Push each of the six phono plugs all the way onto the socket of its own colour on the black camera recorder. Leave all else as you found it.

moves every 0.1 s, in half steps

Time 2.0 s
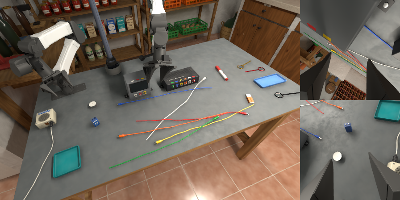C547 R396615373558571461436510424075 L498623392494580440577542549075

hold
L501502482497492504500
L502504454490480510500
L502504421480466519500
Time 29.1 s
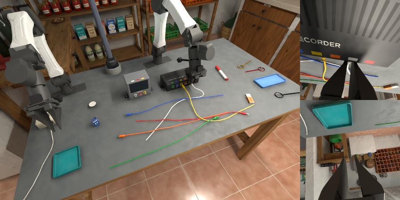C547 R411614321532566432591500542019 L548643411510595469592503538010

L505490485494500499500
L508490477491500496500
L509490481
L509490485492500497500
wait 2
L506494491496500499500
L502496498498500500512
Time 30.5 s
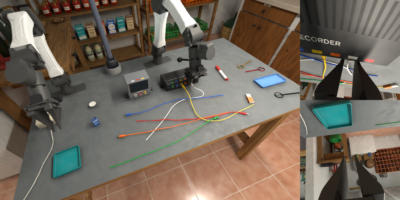C547 R411614320532566432591500542019 L549643410510594468592504538022

L494448479494490499500
L485422469484478497500
L471410460472470495504
L444412447460468495500
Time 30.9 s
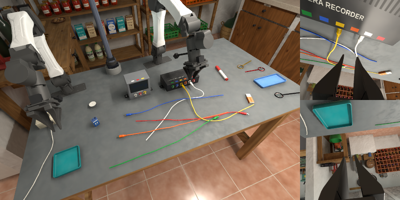C547 R411614320532566432591500542019 L545628403517589458586507551026

L418426437451470499500
L396446435448474507500
L383464437449478515500
L375478439457482523500
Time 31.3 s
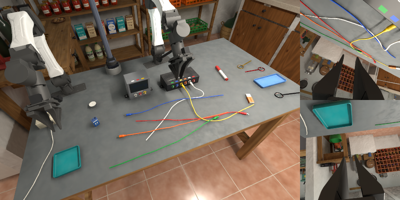C547 R411614320532566432591500542019 L525618390521572434576530558026

L370488442468482531500
L366496440484482536500
L366502440497482538500
L368508440516480535500
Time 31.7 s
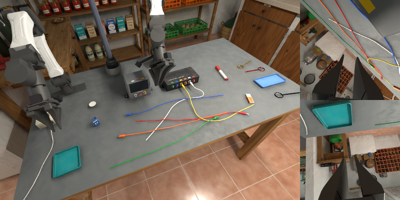C547 R411614320532566432591500542019 L500618379513570430559551562026

L372512445531476530500
L373522449545472522500
L378536454552468513500
L390560458559462502500
